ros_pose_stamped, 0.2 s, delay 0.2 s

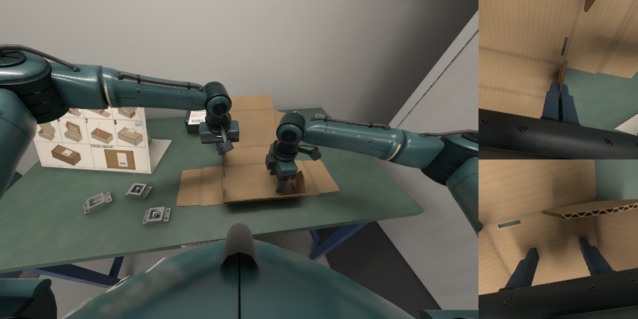R 431 -123 15, 0 1 -100, -99 -12 0, 64. L 513 61 73, 21 3 -98, -10 99 1, 3. Base. Head 0 46. Camera 108 1 446, 70 0 -71, 0 -100 0
right_pose: {position: {x: 0.4313, y: -0.1229, z: 0.0148}, orientation: {x: -0.748, y: 0.664, z: 0.002, w: 0.003}}
right_gripper: {position: 0.0640}
left_pose: {position: {x: 0.5133, y: 0.0610, z: 0.0729}, orientation: {x: -0.051, y: 0.993, z: 0.008, w: 0.104}}
left_gripper: {position: 0.0026}
base: {forward: 0.0000, left: 0.0000, turn_left: 0.000}
head: {pan: 0.001, tilt: 0.798}

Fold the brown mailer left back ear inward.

right_pose: {position: {x: 0.4325, y: -0.1242, z: 0.0008}, orientation: {x: -0.742, y: 0.670, z: 0.002, w: 0.004}}
left_pose: {position: {x: 0.4876, y: 0.0569, z: 0.0649}, orientation: {x: -0.048, y: 0.975, z: 0.013, w: 0.217}}
left_gripper: {position: 0.0046}
